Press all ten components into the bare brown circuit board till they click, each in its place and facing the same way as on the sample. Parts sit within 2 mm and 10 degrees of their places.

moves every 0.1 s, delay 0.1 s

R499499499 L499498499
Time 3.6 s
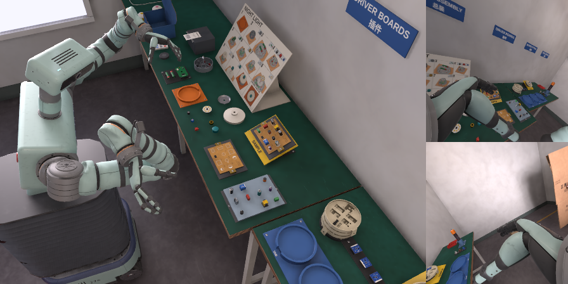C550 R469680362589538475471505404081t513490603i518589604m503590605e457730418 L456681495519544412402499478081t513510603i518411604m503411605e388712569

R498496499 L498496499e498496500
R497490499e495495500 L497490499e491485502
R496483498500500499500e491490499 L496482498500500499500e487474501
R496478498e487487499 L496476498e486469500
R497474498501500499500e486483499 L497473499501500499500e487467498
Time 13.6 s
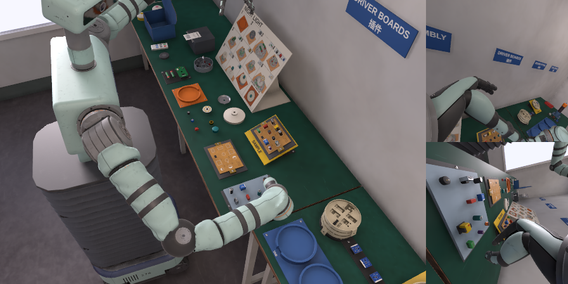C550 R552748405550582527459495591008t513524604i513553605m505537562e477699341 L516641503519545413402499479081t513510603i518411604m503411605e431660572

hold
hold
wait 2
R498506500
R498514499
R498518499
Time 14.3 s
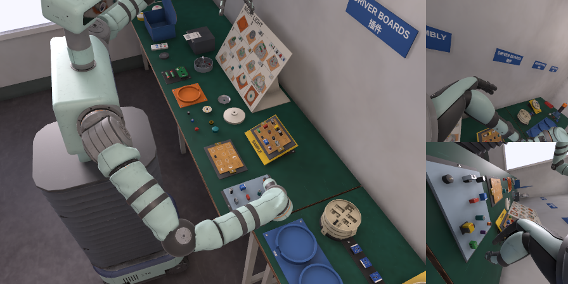C550 R552750405551582527459495591010t513524605i513555606m505537562e476701342 L516641503519545413402499479081t513510603i518411604m503411605e431660572

R498518500
R498514501
R499508500
hold
R499499500
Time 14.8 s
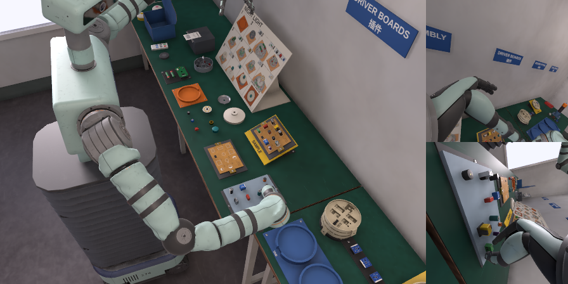C550 R551759405551582527459495591010t513524605i513555606m505537562e476706345 L516642503519545413402499479081t513510603i518411604m503411605e431660572

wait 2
Rt500505500i500494500
hold
Ri500493500
Rt500505500i501493500
Rt500505500i501493500
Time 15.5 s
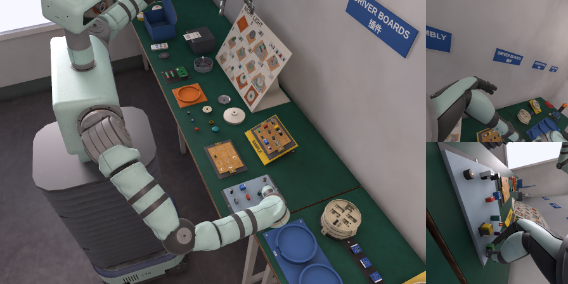C550 R551759405551582527460495591003t513528605i513549606m505537562e476706345 L516641503519545413402499479081t513510603i518411604m503411605e431660572

Rt500502500i501497499
Rt500504498i501493497m500500499
Rt501508497i502490496m500500497
Rt501511496i502487495
Ri502488496m500500497
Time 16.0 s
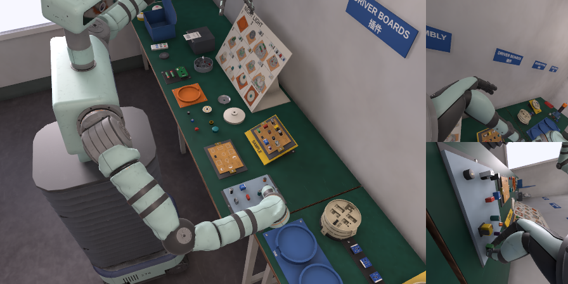C550 R551759405551582527459495591000t513529605i514546606m505537561e476706345 L516642503519545413402499479081t513510603i518411604m503411605e431660572

R499496500m500500497
R499491500
R499486500m500500497
R498482500
R495481504499503500500
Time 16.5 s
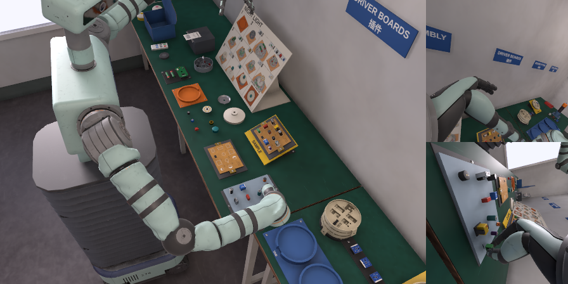C550 R551756405551582527460495591000t513529604i514546606m505537557e476704344 L516641503519545413402499479081t513510603i518411604m503411605e431660572

R489484511499508500500t501511496m500500498
R482489518500514500500e493488486
R476495523500519500500e495483486
R473498526500520500500m500501498e500483490
R470498530501520500500e498500498
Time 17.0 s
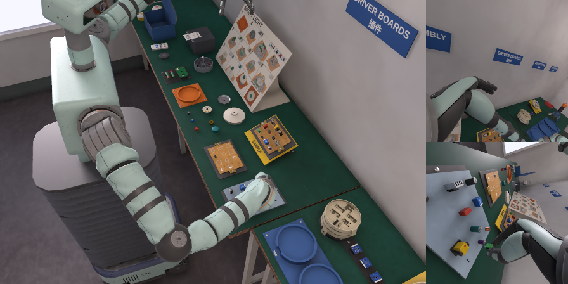C550 R545750411555582514479497598000t513530604i514546606m505537554e473697337 L516641503519545413402499479081t513510603i518411604m503411605e431660572

R468499534501522500500e487533510
R469498534501525500500
R467498536501530499500
R462499540500534499500
R459498544500537499500
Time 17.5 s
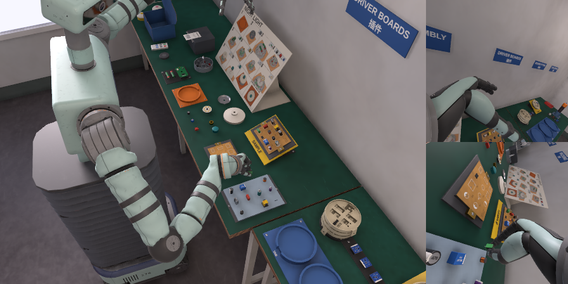C550 R527751429556583491523496597000t513530604i514546606m505538553e465716346 L516641503519545413402499479081t513510603i518411604m503411605e431660572

R459498545500537499500
R458498545499537500500t502511497e461537596
R458499545499536500500e464518593
R463500540499531500500e471505576
R471504530499523500500e483497553
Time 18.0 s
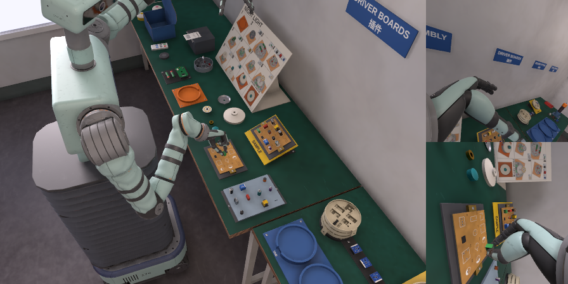C550 R505750452537583458580495560000t513530604i514546606m505538553e444742393 L516642504519545413402499479081t513510603i518411604m503411605e431660572

R482506518499514500500e494496528
R492507507500506500500e502498509
R497505501e504499500
R499502499500500500500
hold
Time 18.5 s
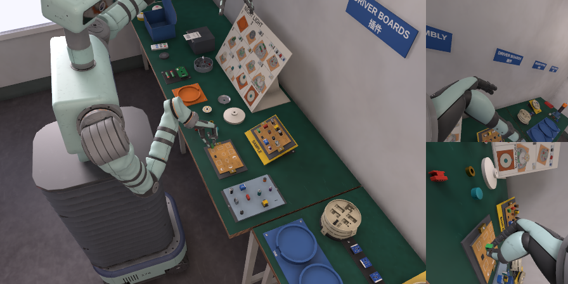C550 R496753461526582449592495539000t513530604i514546606m505538553e440741407 L516642504519545413402499479081t513510603i518411604m503411605e431660572

hold
R500499499t503511496
R501503499
R502507499500499500500e508500495
R501507499e510500495
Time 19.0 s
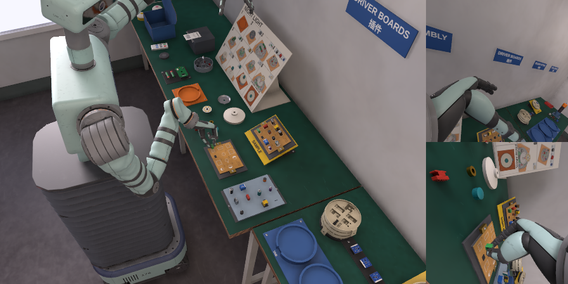C550 R496754461526582449592495539000t514530604i514546606m505538553e440741407 L516642504519545413402499479081t513510603i518411604m503411605e431660572

R500505499e508500496
R499502499e505499498
R499501500
hold
R499500499
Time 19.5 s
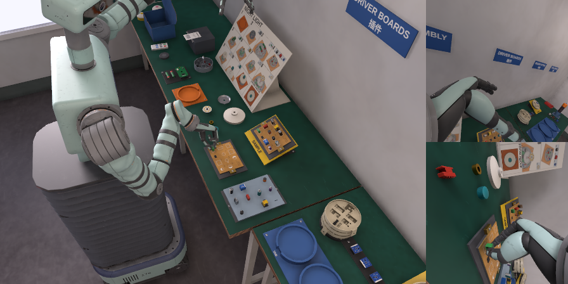C550 R497757461527582449592495540000t514530604i514546606m505538553e443741405 L516641504519545413402499479081t513510603i518411604m503411605e431660572

hold
hold
R500498499
R499496499
R499496499
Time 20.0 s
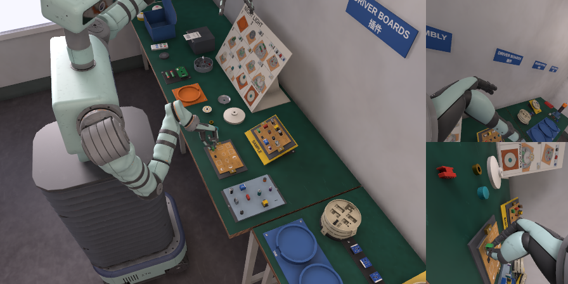C550 R497757461527582449592495540000t514530604i514546606m505538553e443741405 L516642504519545413402499479081t513510603i518411604m503411605e431660572

hold
R500499498
hold
R499500499
R499501499
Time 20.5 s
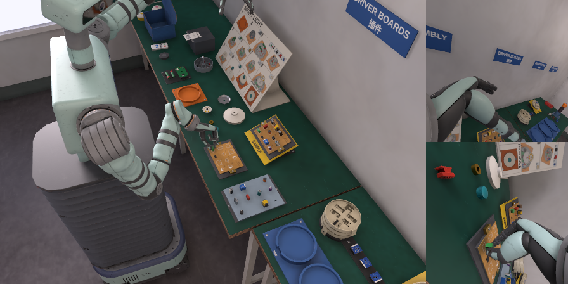C550 R497757461527582449592495540000t515530604i514546606m505538553e443741405 L516642504519545413402499479081t513510603i518411604m503411605e431660572

hold
R500500499
hold
R499499499
R499499499
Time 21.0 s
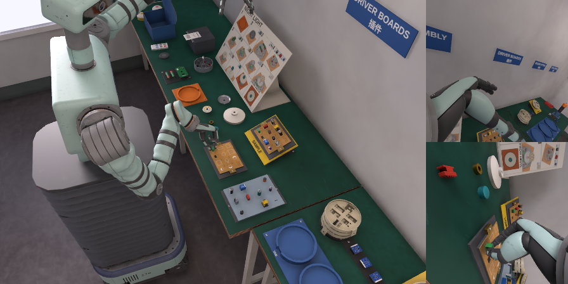C550 R497758461527582449592495540000t514530604i514546606m505538553e443741405 L516642504519545413402499479081t513510603i518411604m503411605e431660572

hold
hold
hold
Rt500505499i500494498
Rt499500500i500499500
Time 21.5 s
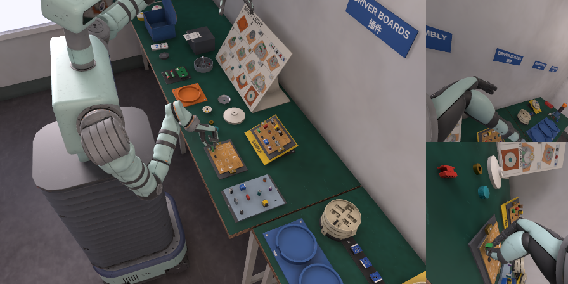C550 R497758461527582449592495540000t514530604i514546606m505538553e443741405 L516642504519545413402499479081t513510603i518411604m503411605e431660572

Rt500499500i500501500
Rt500499500i500502500
Rt501498500i500502500
Rt501497500i500503500
Rt501496500i500504500
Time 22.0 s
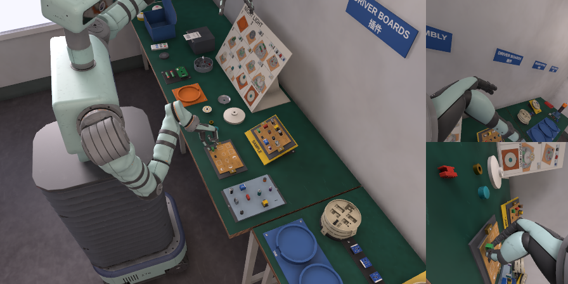C550 R497758461527582449592495540004t514527605i514549606m505538553e443741405 L516642504519545413402499479081t513510603i518411604m503411605e431660572

Rt499498500i499505500m500499503
Rt498501500i499503499
Rm500499506
Rt499501500m500500503
R500498499m500500502
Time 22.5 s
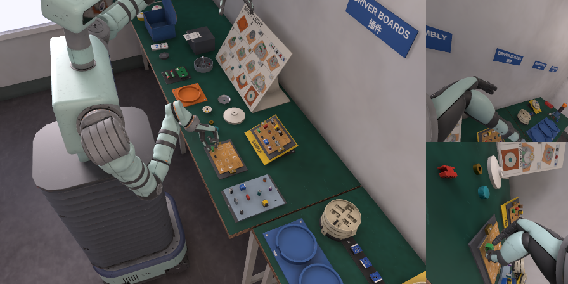C550 R497758461527582449592495540006t513526605i513553605m506537557e443741405 L516642504519545413402499479081t513510603i518411604m503411605e431660572

R500496499m500500502
R499494499
R497493498501500499500
R495492498501499499500m500500502
R493494497500499499500
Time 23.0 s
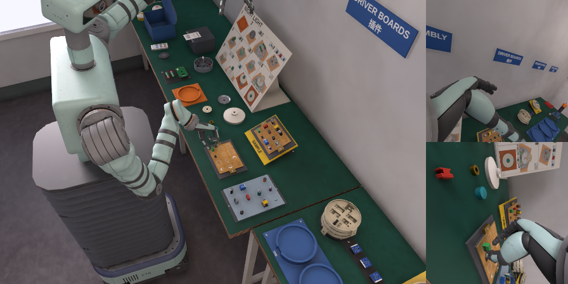C550 R496756461527582450591494540007t513526605i513553605m506537560e443741405 L516642504519545413402499479081t513510603i518411604m503411605e431660572

R490497497500499499500m500500502
R491501497
R495504497
R499506497
R501507497
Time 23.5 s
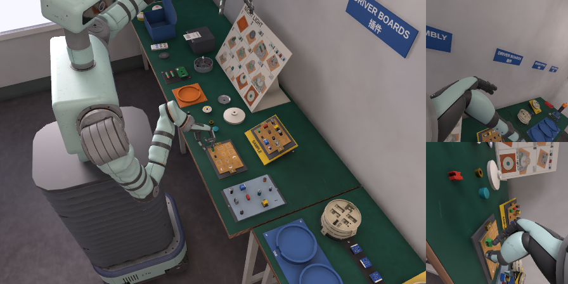C550 R493756460529582450591493541007t513526605i513553605m506537562e440742403 L516641504519545413402499479081t513510603i518411604m503411605e431660572

R501509497500500500500
R501512496
R502513496i500499501
R502513496
hold
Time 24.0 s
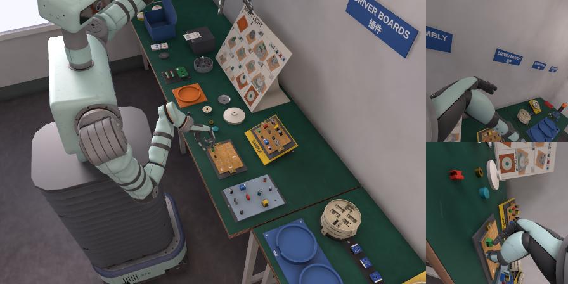C550 R493756460531581451591490541007t513526605i513553605m506537562e441741402 L515641504519545413402500479081t513510603i518411604m503411605e431660572

hold
hold
R501504497t500495500i500505501
R500496499i500506501e500500503
R501490499i500507500
R500485497501502501500i500504500
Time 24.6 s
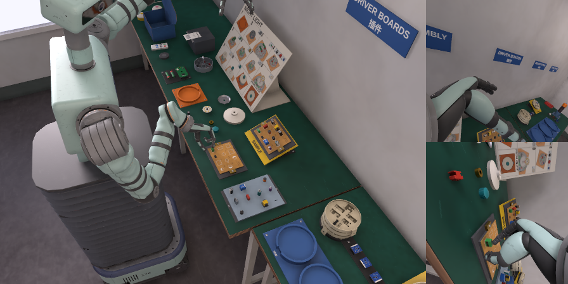C550 R493755460530582450591492541012t513522605i513557606m506537562e441742403 L517642504519545413402499479081t513510603i518411604m503411605e431660572

R502485489503508501500t500499500i500501499e500499504
R508487478506516502500e503499502
R516492464510527502500e502499500
R522496453514536502500e501500498
R523498447515541500500e502500496
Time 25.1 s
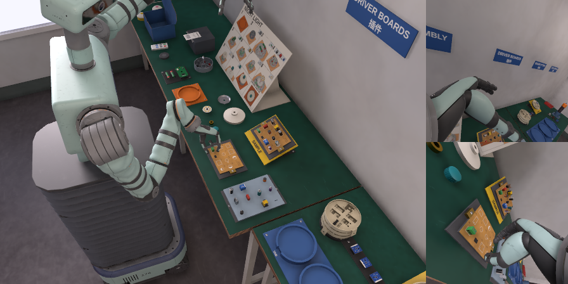C550 R498750448512588455599492510014t513521605i513559605m506537562e441742404 L516641504519545413402500478081t513510603i518411604m503411605e431660572

R523498445515542497500e503500496
R522498445515542494500e505500495
R521498444514542492500e506500495
R521498444513542490500e507499496
R520499447511540489500e508498497
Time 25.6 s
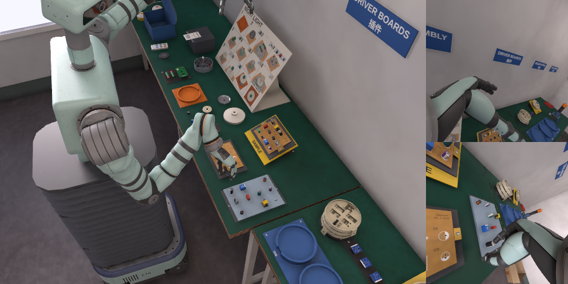C550 R510750419493598483576493435014t513521605i513559605m506537562e442742401 L516641504519545413402499478081t513510603i518411604m503411605e431660572

R516500457507533490500e508498499
R511500469504524492500e507499498
R505500483502513495500e505500497
R502499493500505497500
R500499498
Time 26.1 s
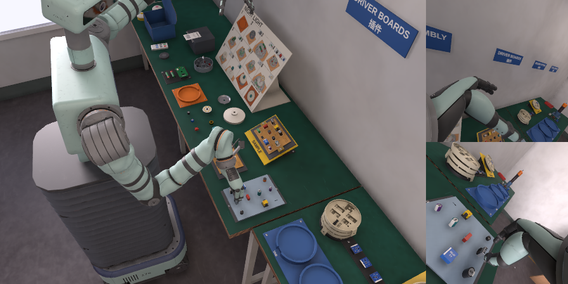C550 R517750403502600495538495408014t513521605i513559605m506537562e445741400 L516642504519545413402499479081t513510603i518411604m503411605e431660572

hold
R499499499500500500500
hold
R500500499
R500504499
R499509499
R499512499
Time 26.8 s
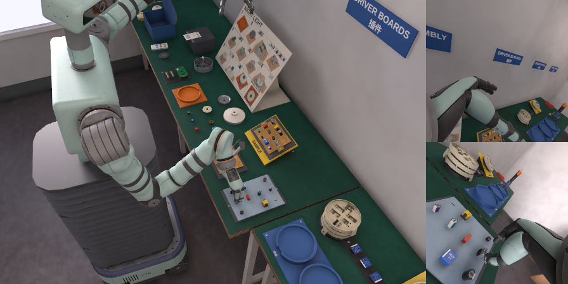C550 R517751403503600494538494408014t513521605i513559605m506537562e445741399 L516641504519545413402499479081t513510603i518411604m503411605e431660572

R499512499
R499509499
R500505500
hold
hold
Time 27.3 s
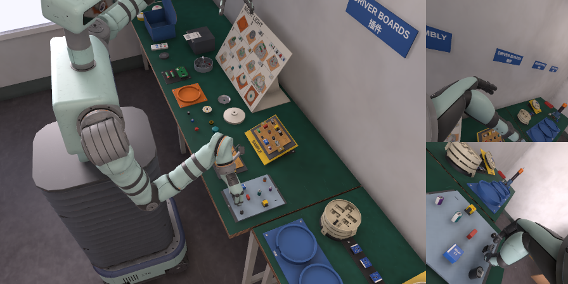C550 R517757403502600494538494408014t513521605i513559605m506537562e444742396 L516641504519545413402499479081t513510603i518411604m503411605e431660572

R499499499
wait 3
Rt500506500i500496500
hold
Ri500496500
Rt500505500i500496500
Rt500505500i500496500
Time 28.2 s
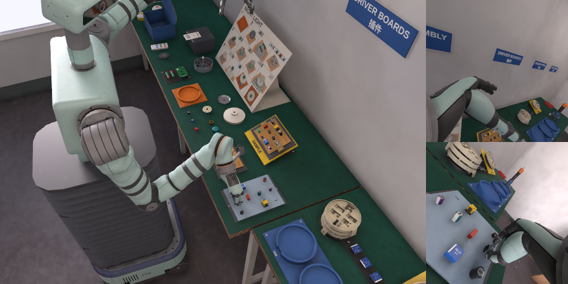C550 R517757403503600494538494408008t513526605i513555605m506537562e444742396 L516642504519545413402499479081t513510603i518411604m503411605e431660572

Rt500505500i500495500
Rt500503499i500497499
Rt500507497i501494498m500500499
Rt501511496i502490497m500500497
Ri502490497
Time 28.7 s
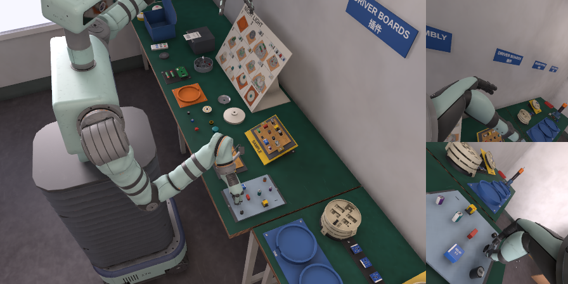C550 R517757403503600494538494408005t513528605i513553605m506537562e444742396 L516642504519545413402499479081t513510603i518411604m503411605e431660572

R499496499t501511497i501489497m500500497
R499492499m500500497
R499486500i501490497
R499482500m500500497
R499482502500496500500
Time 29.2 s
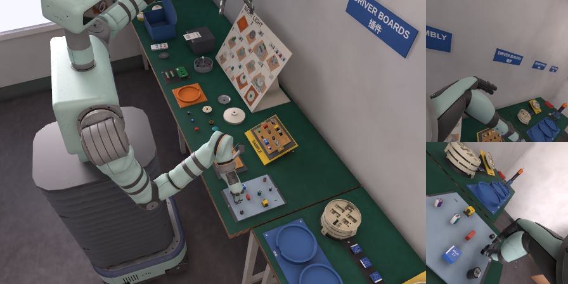C550 R517754403503600494538494408004t513529605i513552605m506537557e444742398 L516641504519545413402499479081t513510603i518411604m503411605e431660572

R499485507500489500500
R499489514500479500500m500500498e505500480
R498494522500467500500e507500460
R497498528500459500500e512496448
R496499531501455501500m500501498e520488442
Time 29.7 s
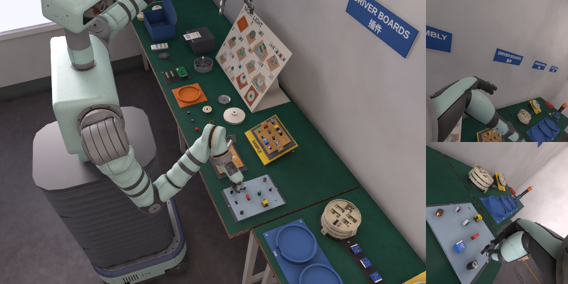C550 R517747409504600495565493424004t513529605i513552605m506537554e446741391 L516642504519545413402499479081t513510603i518411604m503411605e431660572

R496500532501453501500e529479440
R497500532501452501500e535471443
R497499532501453501500e536466451
R496498532501453501500
R496498532501452501500
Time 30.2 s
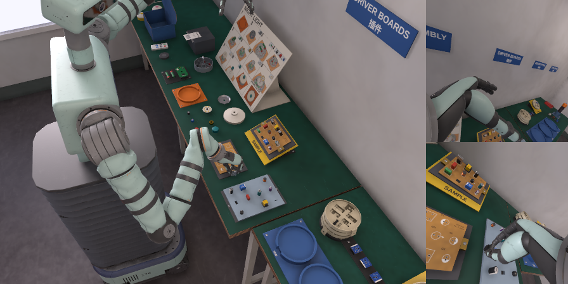C550 R515748427506600499600494500004t513529605i513552605m506538552e461730362 L516642503519545413402499479081t513510603i518411604m503411605e431660572

R497498532502452501500
R498498532502453501500
R498498532501453500500
R498498532501453500500
R498498533502453501500
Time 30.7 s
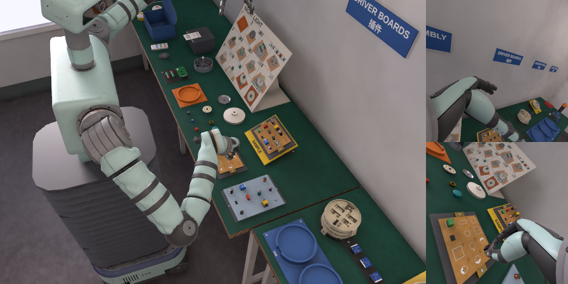C550 R513748445504600503562495578004t513529605i513552605m506538552e477713354 L516641503519545413402499478081t513510603i518411604m503411605e431660572

R498497533501453501500e530484527
R498497532501454501500e527490537
R498499529501460501500e521495540
R498502523501469500500
R498505514501479500500
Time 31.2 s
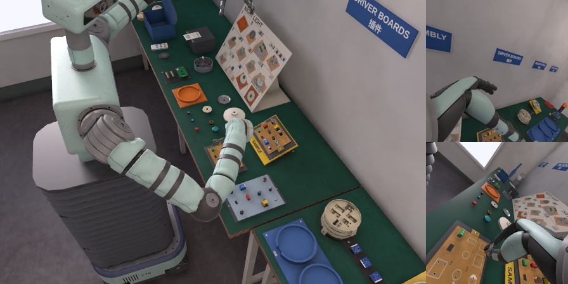C550 R513748462499600505483495598004t513529605i513552605m506538552e492705370 L516642503519545413402499478081t513510603i518411604m503411605e431660572

R499506506501490500500
R499504501
hold
hold
R499499499
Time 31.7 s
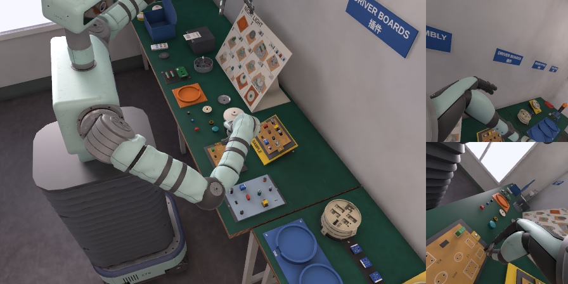C550 R512751466498600506464494593004t513529605i513552605m506538552e494707377 L516641503519545413402499479081t513510603i518411604m503411605e431660572

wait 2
R500504499
R500508499
R499507499
R499504500
R499502500
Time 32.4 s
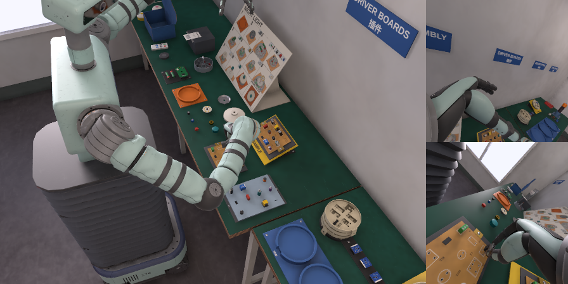C550 R512754466498600505464494593004t513529605i513552605m506538552e493708377 L516642504519545413402499479081t513510603i518411604m503411605e431660572

R499501499
R499501499
hold
hold
R499499500
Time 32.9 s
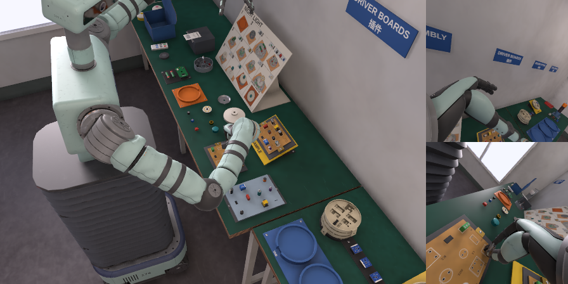C550 R512756466498600505464494593004t513529605i513552605m506538552e492709377 L516642504519545413402499479081t513510603i518411604m503411605e431660572

hold
hold
Rt501508498i501492498
Rt500503499i500497499
R499498499t500499500i500501500
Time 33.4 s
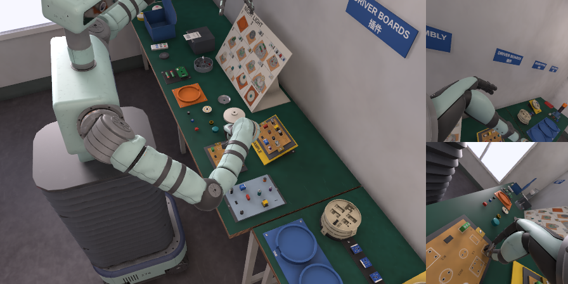C550 R512756466498600505464494593004t513528605i513553605m506538552e492709378 L516642503519545413402499479081t513510603i518411604m503411605e431660572

Rt500499500i500501500
R499498500t500498500i500502500
Rt500498500i500502500
Rt500496500i500504500
Ri500502500
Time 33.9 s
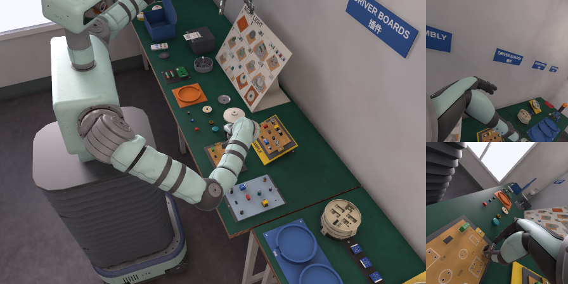C550 R512756466498600505464494593009t512526605i513555606m506538552e492709378 L516642504519545413402499479081t513510603i518411604m503411605e431660572

Rm500499504
Ri500499500m500499505
Rm499500506
Rm500500503
R499498499m500500502
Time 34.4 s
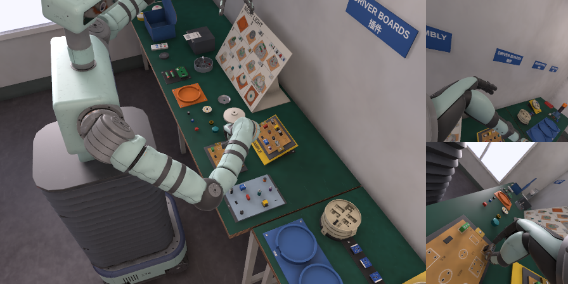C550 R512756466498600505464494593011t512523605i513557606m505537558e493709378 L516642504519545413402499479081t513510603i518411604m503411605e431660572

R499495499m500500502
R499492499
R500491496501500500500m500500502
R501492493502500501500m500500502
R502495490502500501500
